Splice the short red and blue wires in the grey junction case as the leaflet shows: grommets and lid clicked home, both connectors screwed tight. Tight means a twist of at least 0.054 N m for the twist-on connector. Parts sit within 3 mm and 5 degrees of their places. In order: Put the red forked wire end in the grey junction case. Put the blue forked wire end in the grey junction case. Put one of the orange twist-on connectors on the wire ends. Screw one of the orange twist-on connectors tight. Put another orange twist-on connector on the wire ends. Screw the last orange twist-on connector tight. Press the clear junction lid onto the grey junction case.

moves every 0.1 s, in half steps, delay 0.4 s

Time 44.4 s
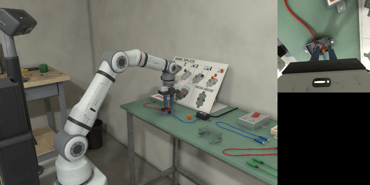C518 R540624572500600500589500546028e473543510

R500498500498398500500
R500500500498398500500
R500500500500396500500
R500500498500396500500
R500500498500398498500
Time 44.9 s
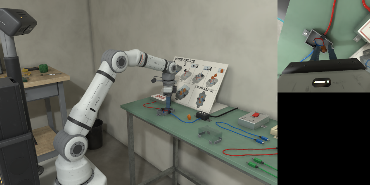C518 R539624572500600501511499599028e473543510

R500500500500398498500
R500498500500398500500
R500498500500398500500
R500500500500396500500
R500500500500396498500
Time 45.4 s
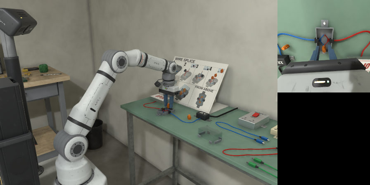C518 R540624571500600500424500565028e473543510

R500500500500398498500
R498500500498398500500
R500500500498398500500
R500500500500398500500
R500498500502396500500
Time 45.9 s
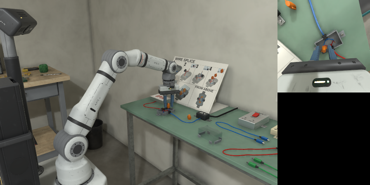C518 R540624572500600500404500472028e473543510

R500498500500396498500
R500500500500398498500
R500500500500398500500
R500500498500404500500
R500500500500440500500
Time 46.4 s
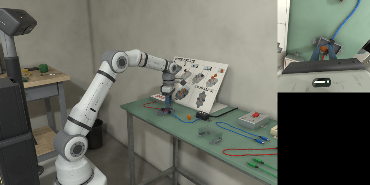C518 R539624572500600500469500405028e473543510

hold
R500500500
R500498500500500500483
hold
R500500500
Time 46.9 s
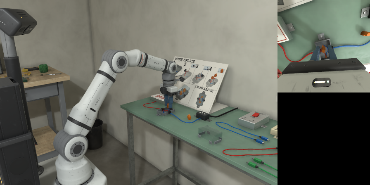C518 R540624572500600500550500413028e473543510

hold
hold
hold
R500500498500544500500
R500500498500588500500
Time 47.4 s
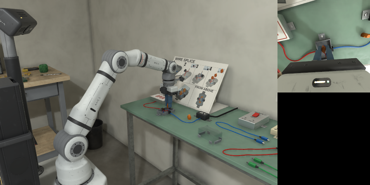C518 R540624572500600500551500414015e473543510

R500500498500602500500
R500500498500602500500
R500500498500602500500
R500500498500602500500
R500500500500602502500
R500500500500604502500
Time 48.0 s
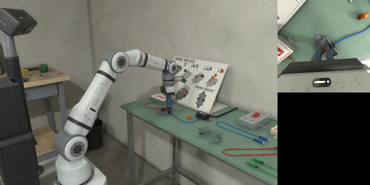C518 R540624572500600500502500400014e473543510

R500500500500604500500
R500500500500602500500
R500500500502602500500
R500500500502602500500
R502500500500602500500
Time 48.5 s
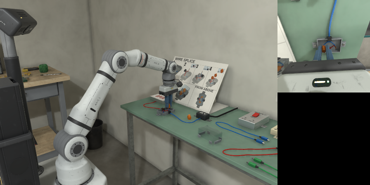C518 R539624572500600500418500443014e473543510

R502500500500604500500
R502500500500604500500
R502500500500602500500
R502500500500602500500
R502500500500604500500
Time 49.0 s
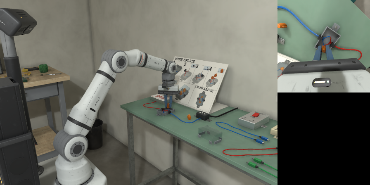C518 R539624572500600500406500535014e473543510

R502500500500604500500
R502500498500602500500
R502500498500602500500
R502500498500602500500
R502500498500602500500
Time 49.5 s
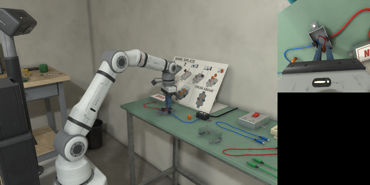C518 R539624572500600500478500597014e473543510

R502500498500604500500
R502500498500604500500
R502500498500602500500
R502500498500602500500
R502500498500604500500
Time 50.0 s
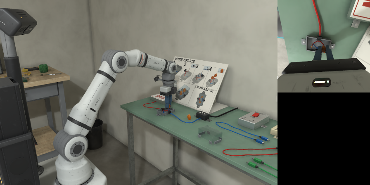C518 R539625572500600500560500580014e473543510

R502500498500604500500
R502500498500596500514
R502500498500558500500
R500500498500520500500
R500500498
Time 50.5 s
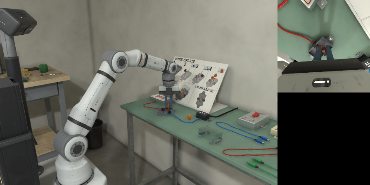C518 R539625572500600500599500484014e473543510

hold
hold
R500500500500492500500
R500500500500456498500
R500500500500416498500
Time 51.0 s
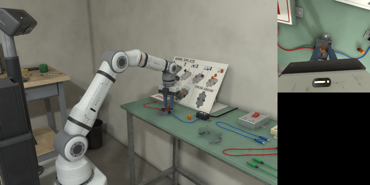C518 R540625572500600501581501442028e473543510

R498498500498398500500
R500498500498396500500
R500500500500396500500
R500500498500394500500
R500500500500394500500
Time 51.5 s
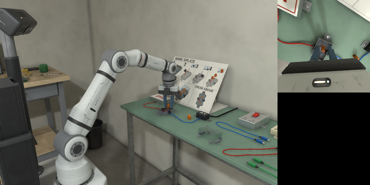C518 R540625572500600500596500472028e473543510

R500500500500396500500
R500500500500396500500
R500498500500394500500
R500498500500394500500
R500500500500396498500
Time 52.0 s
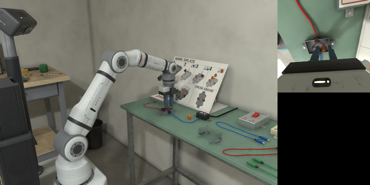C518 R540625572500600500576500565028e473543510

R500500500500396498500
R498500498500394500500
R500500498500394500500
R500498500500396500500
R500498500498396498500
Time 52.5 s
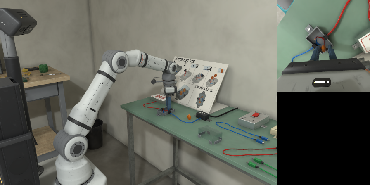C518 R540625572500600500486500599028e473543510

R500500500498402498500
R500500500500440500500
R500500500500480500500
R500500500500496500500
R498500500500500500483
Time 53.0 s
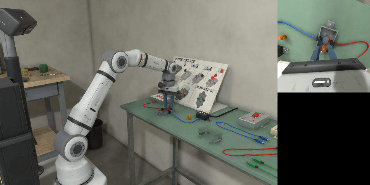C518 R540625572500600500414500551028e473543510

hold
hold
hold
hold
hold
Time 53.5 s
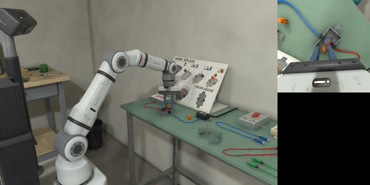C518 R540625572500600500401500516028e473543510

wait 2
R502500500500544500500
R502500500500588500500
R502500500500604500500
R502500500500606500500
R502500500502606500500
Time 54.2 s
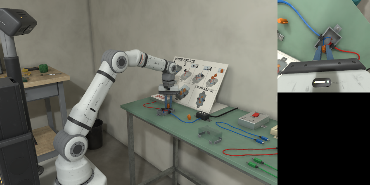C518 R539625572500600500402500521014e473543510

R502500500502606500500
R502498500500608500500
R502498498500608500500
R502498498500606500500
R502498498500606500500
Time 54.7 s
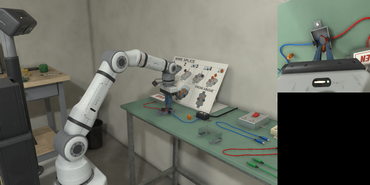C518 R539625572500600500462500592014e473543510

R502498498500606500500
R502498498500606500500
R502498498500606500500
R502498498500606500500
R502498498500606500500
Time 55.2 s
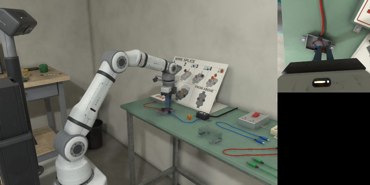C518 R539625572500600500549500587014e473543510

R502498498500608500500
R502498498500608500500
R502498498500598498514
R502498498500562498500
hold
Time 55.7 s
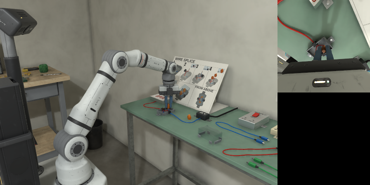C518 R539625572499600500600501496014e473543511

R500500500500504500500
R498500500500494500500
R498500498500456500500
R500500500500418500500
R500500500500400500500
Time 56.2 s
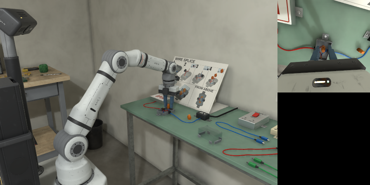C518 R540625572500600500582500442028e473543510

R500500500500398500500
R500498500500398500500
R500498500500396498500
R500500500500396498500
R500500498500398500500
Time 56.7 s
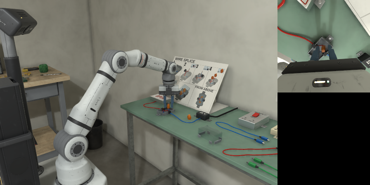C518 R540625572500600500600500500028e473543510

R500500500500398500500
R500500500500398500500
R498498500498398500500
R500500500498396500500
R500500500500396500500
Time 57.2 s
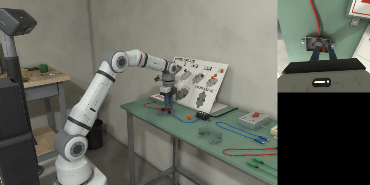C518 R540625572500600500556500583028e473543510

R500500498500398500500
R500498498500398498500
R500500500500398498500
R500500500500398500500
R500500500500396500500
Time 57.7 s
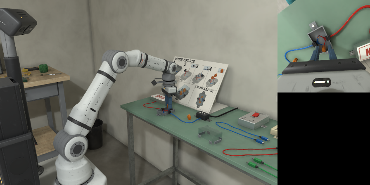C518 R540625572500600500463500593028e473543510

R500498500500396500500
R500498500500398498500
R500500500500398498500
R498500500500398500500
R500500500498398500500
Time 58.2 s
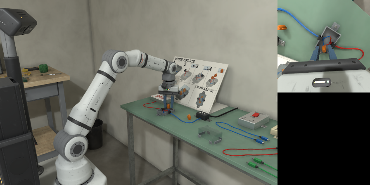C518 R540625572500600500402500521028e473543510

R500500500500396498500
R500500500500396498500
R500498498500398500500
R500500500500398500500
R500500500500398500500
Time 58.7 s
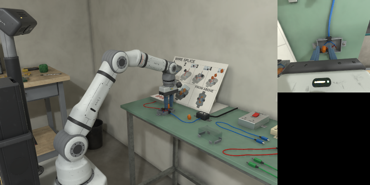C518 R540625572500600500428500431028e473543510

R498498500500398498500
R500500500500404498500
R500500500500440500500
R500500500
R500500500500498500500
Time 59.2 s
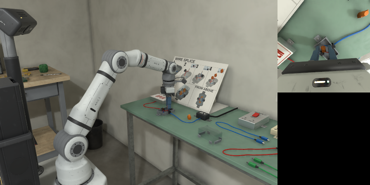C518 R540625572500600500517500401028e473543510

R500498498500500500480
hold
hold
hold
hold
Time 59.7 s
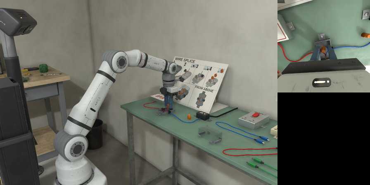C518 R540625572500600500551500414028e473543510

hold
hold
R502500498500500500504
hold
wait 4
R502500498500544500500
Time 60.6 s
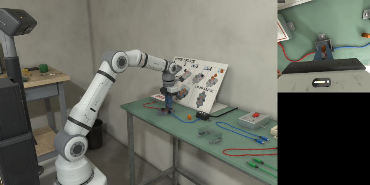C518 R539625572500600500551501414014e473543510

R502500498500588500500
R502500498500604500500
R500500498500606500500
R500500498500606500500
R502500498500606500500
R502500498500606502500
R502500498500604502500
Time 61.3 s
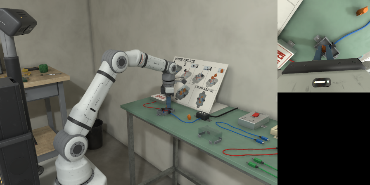C518 R539625572500600500492500400014e473543510

R502500498500604500500
R502500498500606500500
R502500500500606500500
R502500500500604500500
R502500498500604500500
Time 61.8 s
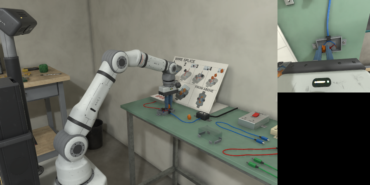C518 R539625572500600500412500452014e473543510

R502500498500606500500
R502500500500606500500
R502500500500604500500
R502500498500604500500
R502500498502606500500
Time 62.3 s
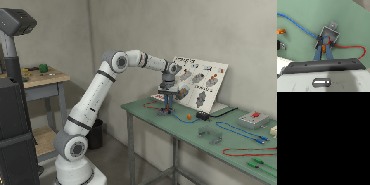C518 R539625572500600500412500548014e473543510

R502500498502606500500
R502500498500604500500
R502500498500604500500
R502500498500606500500
R502500498500606500500
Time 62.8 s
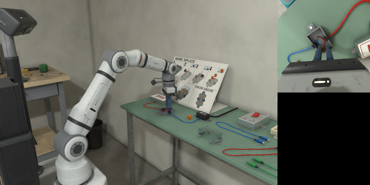C518 R539625572500600500492500600014e473543510

R502500498500600500500
R502500498500580500500
R502500498500560500500
R502500498500552500500
R502500498500550500500
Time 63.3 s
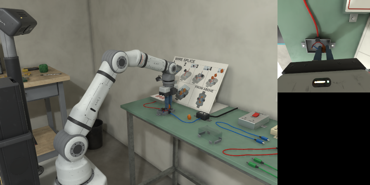C518 R539625572500600500579500562014e473543510

R502500498500548500500
R502500498500546498500
R502500498500536498500
R500500500500494500500
hold
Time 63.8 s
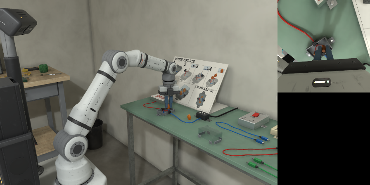C518 R539625572499600500599501511014e473543511

hold
hold
hold
R500500500500518500500
R500500500500532500500
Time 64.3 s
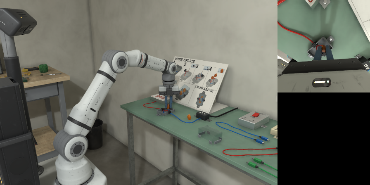C518 R539625572500600500600500500014e473543510

R500500500500522500500
R500500500500508500500
hold
hold
R500500500500502500516
hold
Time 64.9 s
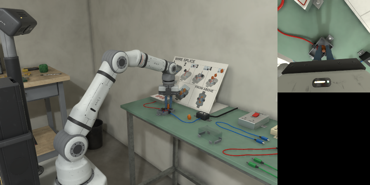C518 R539625572500600500599500486014e473543511

hold
hold
hold
hold
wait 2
R500484500
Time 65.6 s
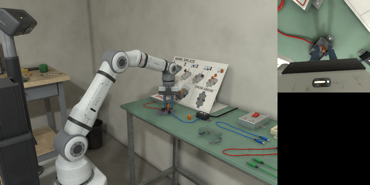C518 R539625572500600500599500485030e473543511

R500470498500498500500
R503458494500492500500
R511454487500484500500
R523464473500464500500
R536478458500444500503
R547490447500430500500
R552496440500420500500
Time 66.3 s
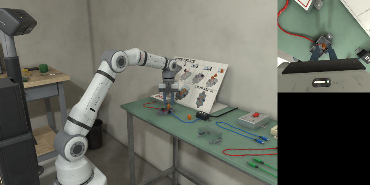C518 R540620571500600500599500487030e472542510

R554500438500416500500
R554502440500416498500
R550504442500420498500
R547508447500426500500
R536518458500444500500
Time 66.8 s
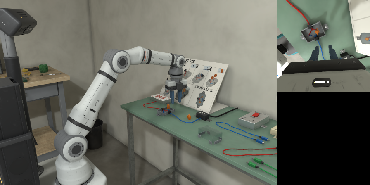C518 R550614559500600500591500540033e476542504

R523528473500464500500
R509530487498482498500
R504528496498494498500
R498516502500498500500
hold
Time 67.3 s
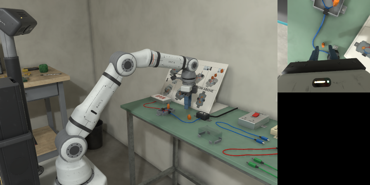C518 R563617545499600501544500590033e483544499

R500500500
hold
hold
hold
hold
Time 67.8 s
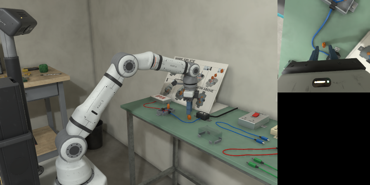C518 R564622543500600500536500593033e484545499

hold
R500512500500498500500
R500526500500494500500
R500534502500494498500
R500532500500496498500
R500522500
R502514500
R500506500
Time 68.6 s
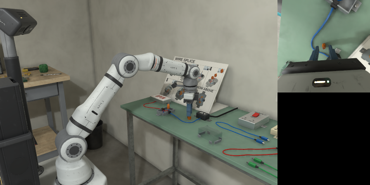C518 R564626543500600500534500594033e485546499

hold
hold
R500498500500500500478
hold
R500500500
